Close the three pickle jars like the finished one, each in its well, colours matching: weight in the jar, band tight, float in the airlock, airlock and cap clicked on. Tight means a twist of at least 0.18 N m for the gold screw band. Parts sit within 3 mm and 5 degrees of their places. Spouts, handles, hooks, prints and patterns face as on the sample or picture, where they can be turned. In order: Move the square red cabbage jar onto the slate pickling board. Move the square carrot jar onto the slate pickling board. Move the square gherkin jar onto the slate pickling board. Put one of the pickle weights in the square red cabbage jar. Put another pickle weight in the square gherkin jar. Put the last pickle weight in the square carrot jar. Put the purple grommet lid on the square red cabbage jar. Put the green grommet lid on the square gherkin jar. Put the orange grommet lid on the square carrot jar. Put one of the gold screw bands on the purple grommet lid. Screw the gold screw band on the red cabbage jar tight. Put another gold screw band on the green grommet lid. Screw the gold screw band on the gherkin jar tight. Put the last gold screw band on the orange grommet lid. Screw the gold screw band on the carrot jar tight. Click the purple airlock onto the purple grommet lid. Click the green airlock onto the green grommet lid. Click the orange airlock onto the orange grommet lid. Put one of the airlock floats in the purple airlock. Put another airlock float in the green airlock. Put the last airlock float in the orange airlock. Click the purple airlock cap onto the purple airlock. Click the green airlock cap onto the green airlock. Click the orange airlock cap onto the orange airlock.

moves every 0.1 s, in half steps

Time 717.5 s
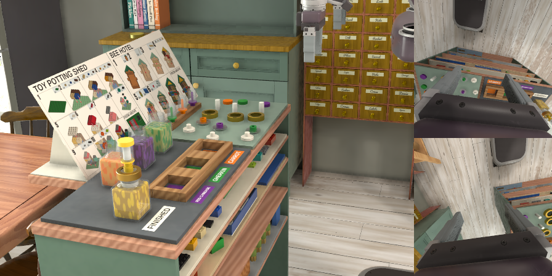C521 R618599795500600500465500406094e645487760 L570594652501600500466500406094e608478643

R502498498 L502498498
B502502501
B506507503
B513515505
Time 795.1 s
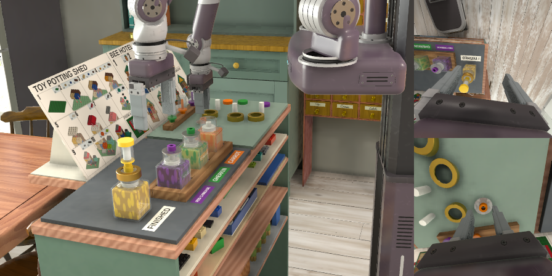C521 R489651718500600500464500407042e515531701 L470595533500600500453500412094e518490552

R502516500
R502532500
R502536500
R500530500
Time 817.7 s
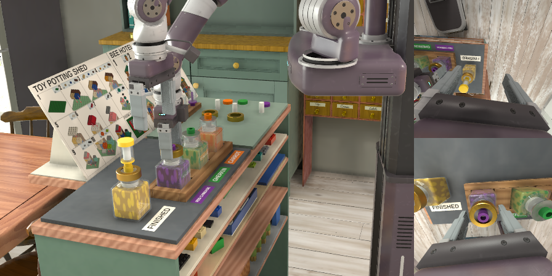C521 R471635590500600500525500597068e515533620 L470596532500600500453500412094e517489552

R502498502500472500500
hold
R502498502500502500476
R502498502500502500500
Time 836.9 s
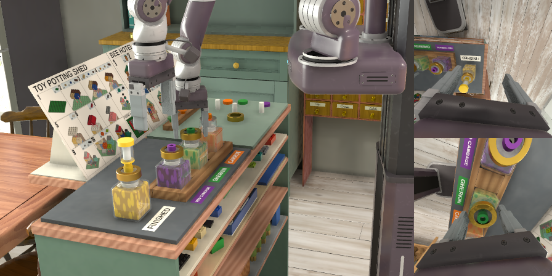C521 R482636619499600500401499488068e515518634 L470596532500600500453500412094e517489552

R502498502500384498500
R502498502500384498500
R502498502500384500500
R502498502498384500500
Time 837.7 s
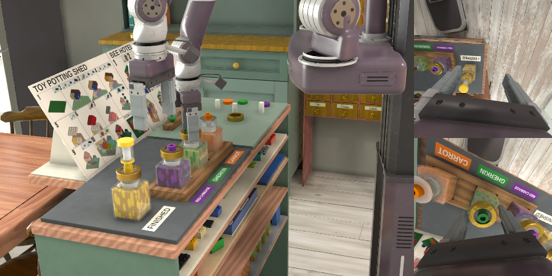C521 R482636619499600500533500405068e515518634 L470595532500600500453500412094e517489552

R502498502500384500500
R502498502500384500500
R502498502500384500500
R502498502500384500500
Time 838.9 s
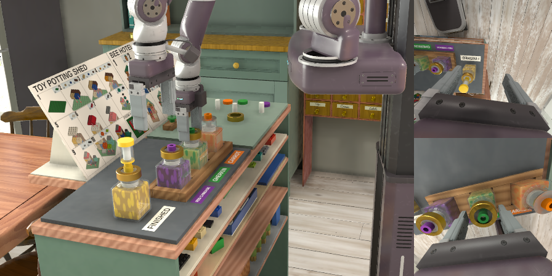C521 R482635619500600500531500595068e515518634 L470596532500600500453500412094e517489552

R502498502500474500500
hold
R502498502498500500476
hold
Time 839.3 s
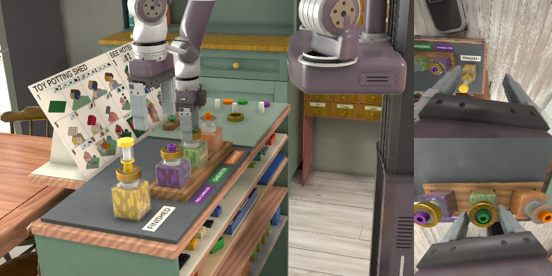C521 R482635619500600500520500598057e515518634 L470596532500600500453500412094e517489552

hold
hold
hold
hold
R502498502500548500500
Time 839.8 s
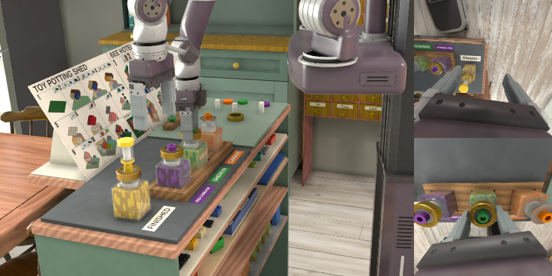C521 R482635619500600500520500598057e515518634 L470596532500600500453500412094e517489552

R502500502500594500500
R502500502500616500500
R502500502500616500500
R502500502500616500500
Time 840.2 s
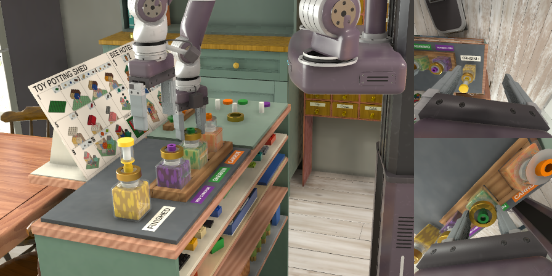C521 R482635619500600500586500551057e515518634 L470595532500600500453500412094e517489552

R502500502500614500500
R502500502500618500500
R502500502500616500500e493498495 Le498504500
R502500502502616500500
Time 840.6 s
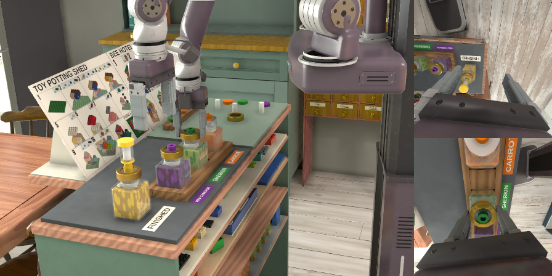C521 R482636619500600500595500470057e514518634 L470595532500600500453500412094e517490552

R502500502502614500500
R502500502500616500500
R502500502500616500500
R502500502500616500500
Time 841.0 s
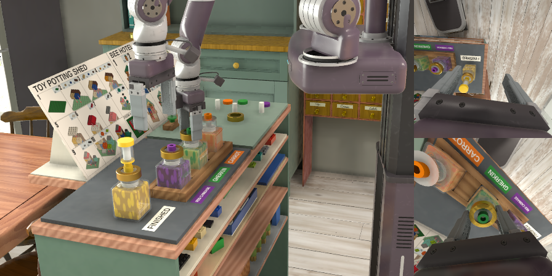C521 R482636619500600500550500414057e514518634 L470596532500600500453500412094e518490552

R502500502500614500500
R502500502502616500500
R502500502502616500500
R502500502500616500500
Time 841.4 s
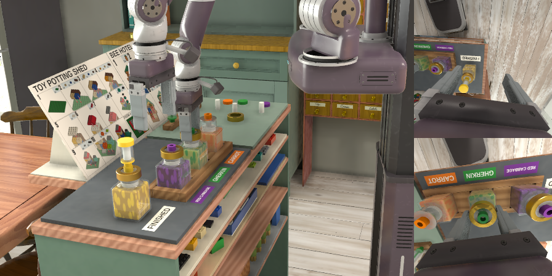C521 R482636619500600500460500408057e514518634 L470595532500600500453500412094e518490552

R502500502500616500500
R502500502502614500500
R502500502502616500500
R502500502500618500500
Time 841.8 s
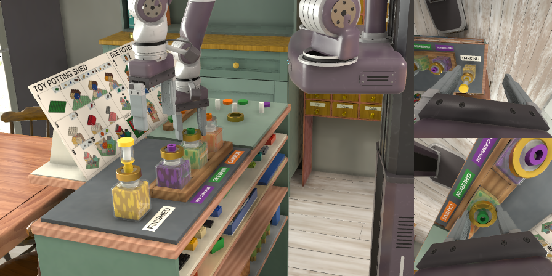C521 R482636619499600500405499468057e514518634 L470596532500600500453500412094e518490552

R502500502500618500500
R502500502500614500500
R502500502502616500500
R502500502502618500500
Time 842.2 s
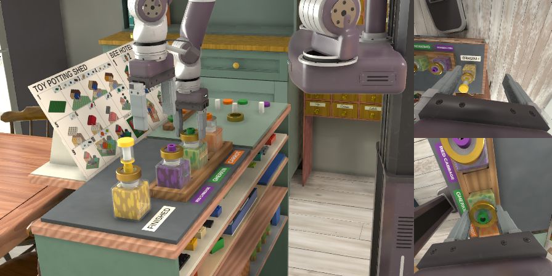C521 R482636619499600500413499548057e514518634 L470595532500600500453500412094e518490552

R502500502500610500500
R502500502500570500500
R502500502500530500500
R502500502500510500500
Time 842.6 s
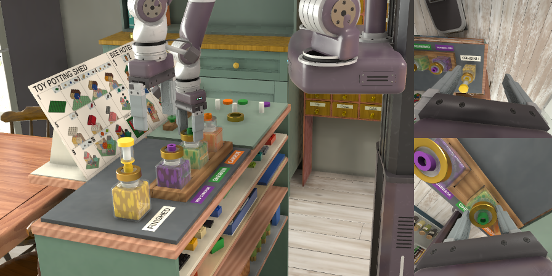C521 R482636619500600500438500578057e514519633 L470596532500600500453500412094e518490552

hold
hold
R502500502500506500517
hold
hold
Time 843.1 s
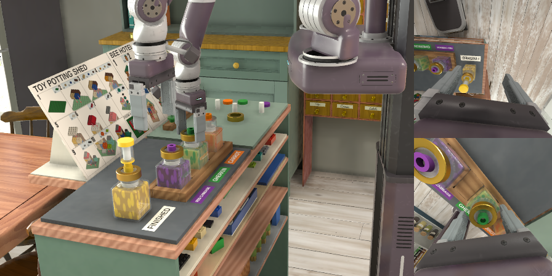C521 R482636619500600500439500579073e514519633 L470596532500600500453500412094e518490552

R502498502
R504492501
R504470501
R505448507500498500500
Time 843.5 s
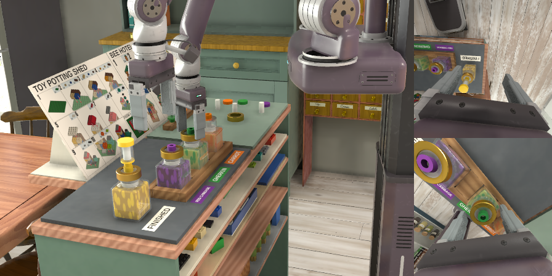C521 R482633619500600500440500580073e515517634 L470596532500600500453500412094e518490552

R512446535500484500500
R522462566500470500500
R529482587500462500500
R530494595500460500500
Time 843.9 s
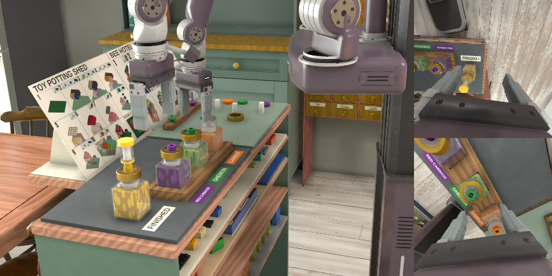C521 R487626633499600500424500565073e518508641 L470595532500600500453500412094e518490552

R532498599500460498500
R534498599500460498500
R534500597500460500500
R534500597502460500500
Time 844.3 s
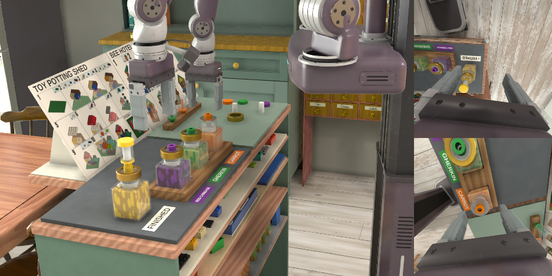C521 R493626652499600499409500541073e518504654 L470596532500600500453500412094e517490552

R532502599502462500500
R532506599500462500500
R532512597500460500500
R532520595502460500500
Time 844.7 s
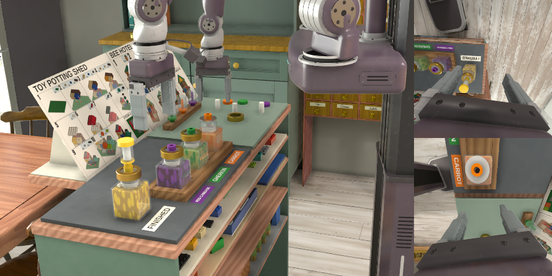C521 R500628672500600499401500514073e519503668 L470595532500600500453500412094e517490552

R530526595502460500500
R532532593500460500500
R532534593500460500500
R532534593502462502500
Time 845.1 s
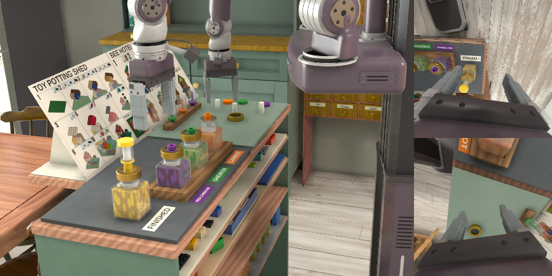C521 R505634689500600499401500489073e520508684 L470595533500600500453500412094e518490552

R531534591502462502500
R531534591500460500500
R530534593500460500500
R531536591502460500500
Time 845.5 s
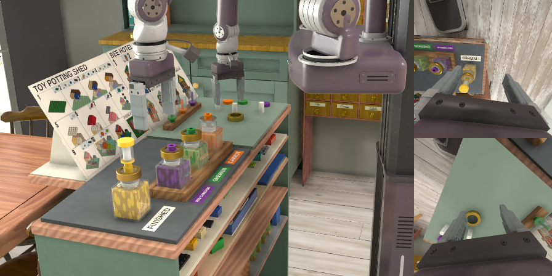C521 R512642710500600499409499459073e523515700 L470595533500600500453500412094e518490552

R531536587502460502500
R526536579502460502500
R520534560502462500500
R515530538502464500500
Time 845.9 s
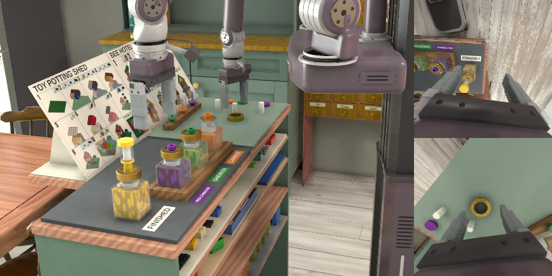C521 R516648723500600499422499438073e528523712 L470595533500600500453500412094e518490552

R506518517502476500500
R503506506
hold
hold
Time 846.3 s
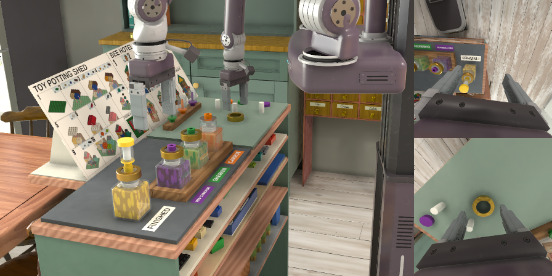C521 R517651726500600500429500430073e528526714 L470595533500600500453500412094e517490552

hold
hold
hold
R500500498
hold
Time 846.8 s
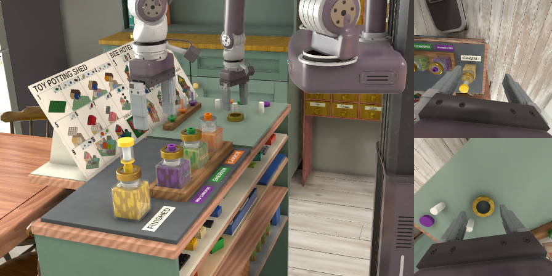C521 R517651725500600500428500430073e528526713 L470595533500600500453500412094e518490552

hold
hold
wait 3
R502518500
R502540500
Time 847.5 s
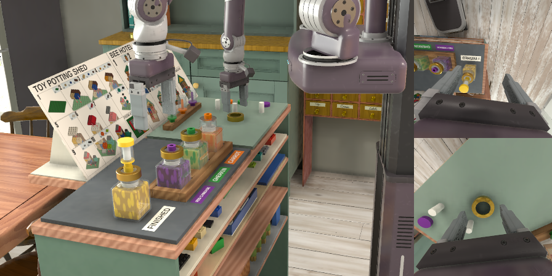C521 R517654725500600500428500430073e528527714 L470595533500600500453500412094e518490552

R502546500
R502538500
R502524500
R502510500
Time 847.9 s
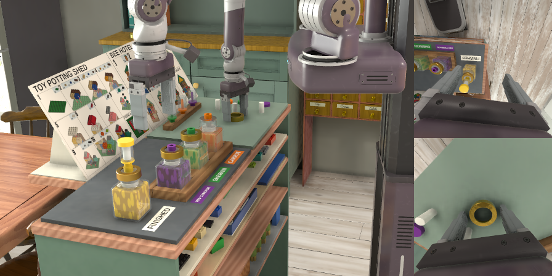C521 R517661725500600500428500430073e527535715 L470595533500600500453500412094e518490552

hold
hold
R502498500500500502470
hold
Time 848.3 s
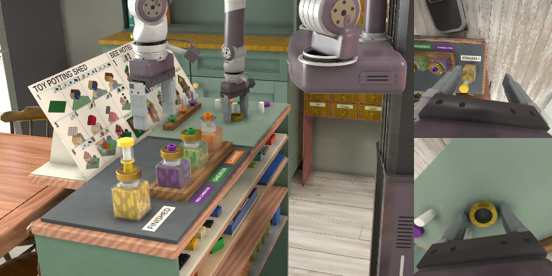C521 R517661725500600500429500430059e527535715 L470595533500600500453500412094e518490552

hold
hold
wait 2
R500484498
R499466494500498500500
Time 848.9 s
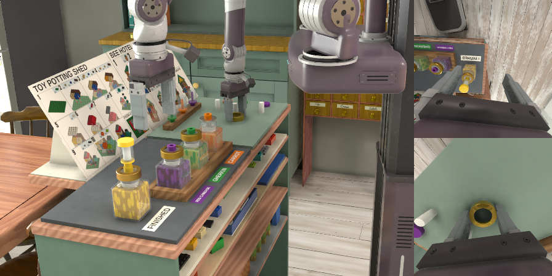C521 R517661725499600500428500430056e527534715 L470595533500600500453500412094e517490552

R494450470500488500500
R487442443502476502500
R480442422502470504500
R477448412502470504500e481450428
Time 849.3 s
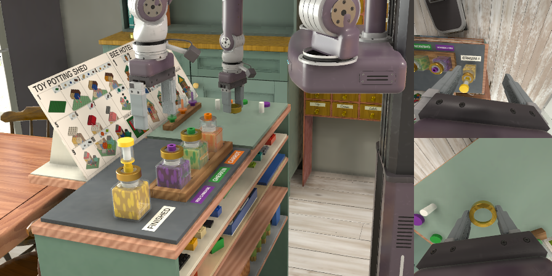C521 R514649716498600502439500421056e525523707 L470595533500600500453500412094e518490552

R475452408500470502500e492456416 Le500500500
R475454408500470502500e498458416
R474452406500470504500e499458413
R475454408500470504500e502458417
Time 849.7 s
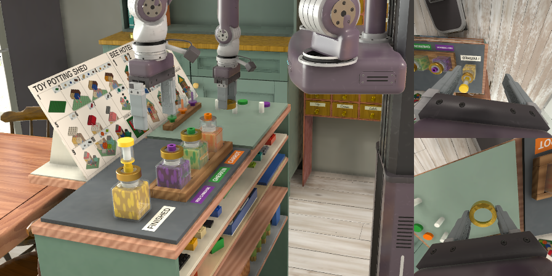C521 R508639697495600503457500410056e523514690 L470595533500600500453500412094e518490552

R473452409500470504500e504462419
R472452407500470504500e502458421 Le496500499
R472454407499470504500e501460425 Le498502500
R470456403499470504500
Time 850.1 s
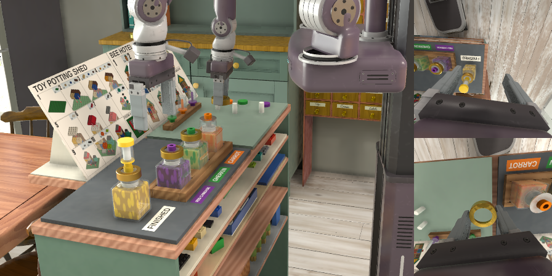C521 R503630678491600502477500403056e522505674 L470596533500600500453500412094e517489552

R470462401499470504500
R471470399499470504500
R472486403499470504500
R473500409499468504500
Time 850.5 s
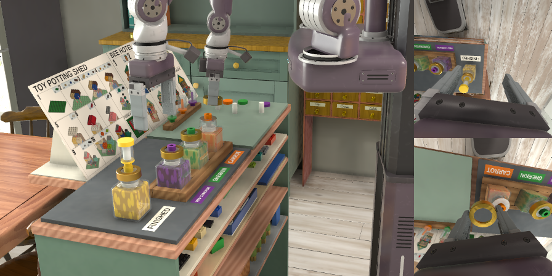C521 R498625660488599499496499400056e523501660 L470596532500600500453500412094e517489552

R480518434501470506500
R489526463501472506500
R496520484500482504500
hold
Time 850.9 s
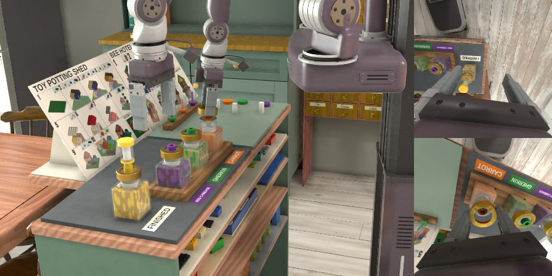C521 R494629649486599498517500401056e521505653 L470596532500600500453500412094e517489552

hold
hold
hold
hold
hold
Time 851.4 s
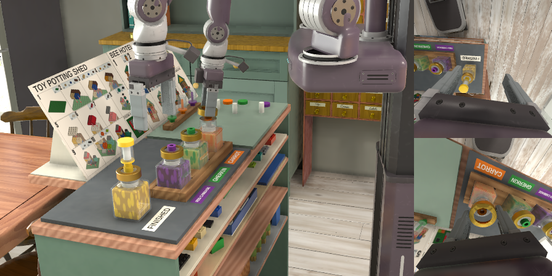C521 R494629648485599497518500402056e521505653 L470596532500600500453500412094e517489552

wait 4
R502498504
hold
hold
hold
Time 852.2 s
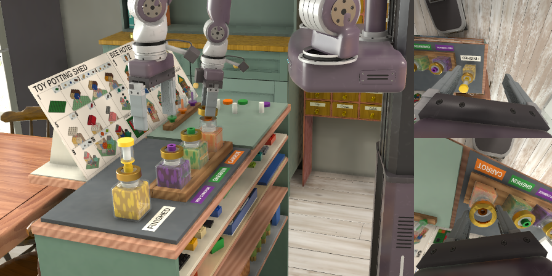C521 R494629649485599497518500402056e521505653 L470596532500600500453500412094e517489552

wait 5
R504508503e506510503 Le504510503
R506516503e504518501
R506516503e504518501 Le504506501
R502508502e502510502 Le498496500
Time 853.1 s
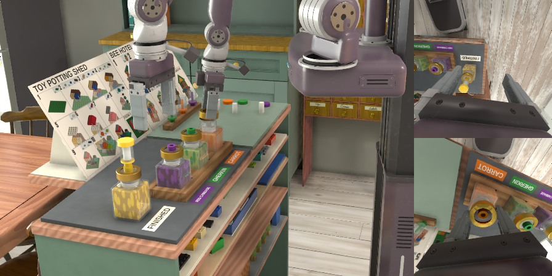C521 R494632649485599497517500402056e522508653 L470595532500600500453500412094e518491552

R498506500
R494502501
R496504500500500496500
R496508500501500492500e479508496 Le500500502
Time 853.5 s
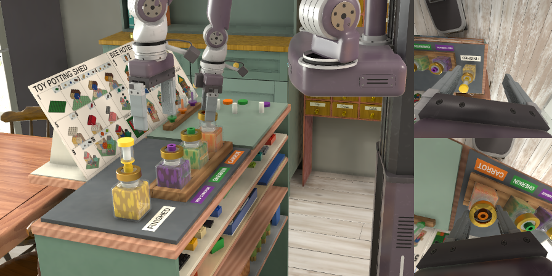C521 R494633649487599497518500402056e522510654 L470595532500600500453500412094e518490552

R500510502504500483500
R504510501505500477500
R504506501504500483500
hold
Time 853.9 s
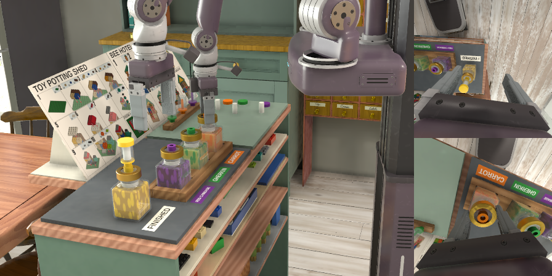C521 R493635649499600500518500402056e518512653 L470596532500600500453500412094e518490552

hold
R506502501500546500500
R504502501500592500500
R504502501500614498500
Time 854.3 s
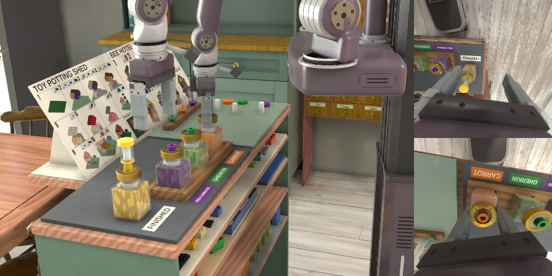C521 R494635649499600500486500401056e518512653 L470595532500600500453500412094e518490552

R504502501500616498500
R504502501500618500500
R504502501500616500500
R504502501500616500500
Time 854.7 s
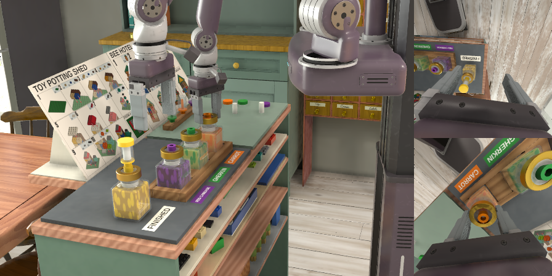C521 R494635649499600500424500435056e517512653 L470596532500600500453500412094e518490552

R504502501500616500500
R504500501500616500500
R504500501500618500500
R504500501500616500500
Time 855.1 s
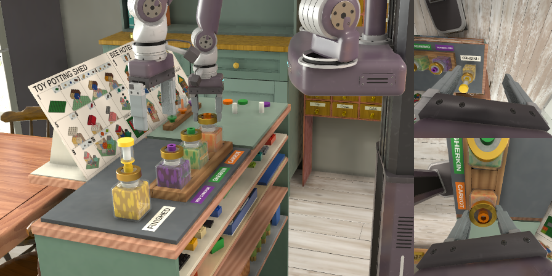C521 R494635649499600500403499523056e517512653 L470596532500600500453500412094e518490552

R504500501500618500500
R504500501500616500500
R504500501500610500512
R504500501500570500500
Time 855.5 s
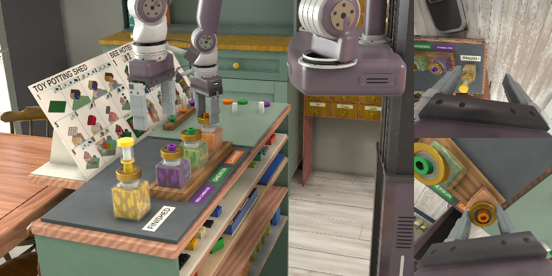C521 R494635649499600500451500587056e517512653 L470596532500600500453500412094e518490552

R504500501500528498500
hold
R500498502500492500500
R502498502500452502500
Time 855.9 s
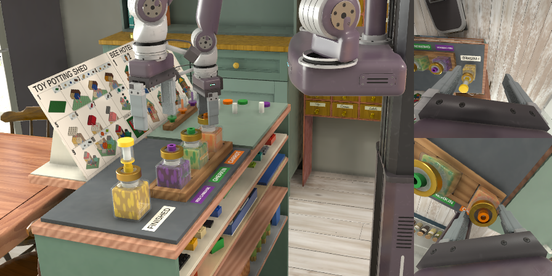C521 R494635649500600500460500592068e517513653 L470595532500600500453500412094e518490552

R502498502500410500500
R502498502500388500500
R502498502498384500500
R502500502498382500500
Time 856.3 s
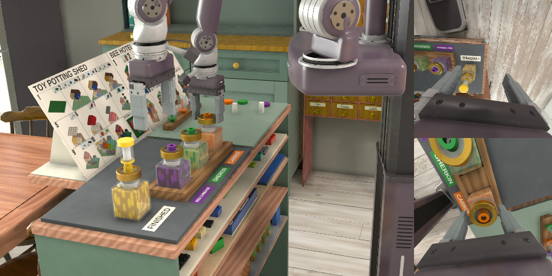C521 R494635649500600500409500542068e517512653 L470596532500600500453500412094e518490552

R502500502500384500500
R502498502500384500500
R502498500500386500500
R502498502498384500500
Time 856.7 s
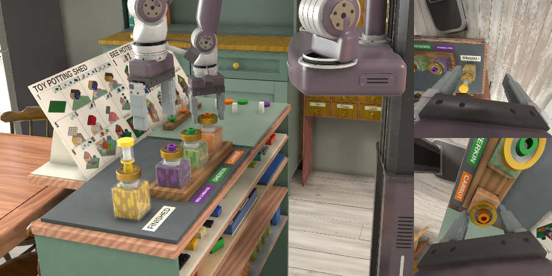C521 R494635649500600500408500462068e517512653 L470596532500600500453500412094e518490552

R502498502498384500500
R502498502500386500500
R502498502500382500500
R502498502500384500500
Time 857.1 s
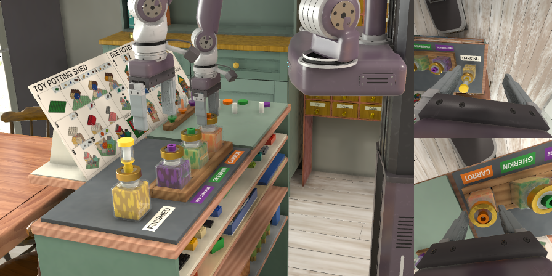C521 R494635649500600500457500410068e517512653 L470595532500600500453500412094e518490552

R502498502500384500500
R502500502500386500500
R502500502500386500500
R502498502500384500500
